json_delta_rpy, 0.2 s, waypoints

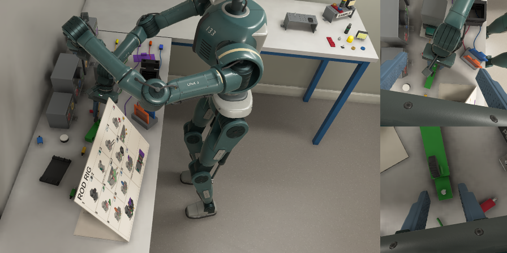R 537 89 42, 17 35 -92, 89 -45 0, 44. L 532 89 361, -15 -44 -89, -94 33 0, 106. Base. Camera 401 1108 1226, -15 -62 -77, -99 12 10

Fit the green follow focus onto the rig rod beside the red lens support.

{"right": {"position": {"x": 2.9, "y": 6.6, "z": -17.0}, "rotation": {"roll": 0.1, "pitch": -0.2, "yaw": 0.0}}, "left": {"position": {"x": 0.0, "y": -0.1, "z": 0.0}}, "base": {"forward": 0.0, "left": 0.1, "turn_left": 0.0}}
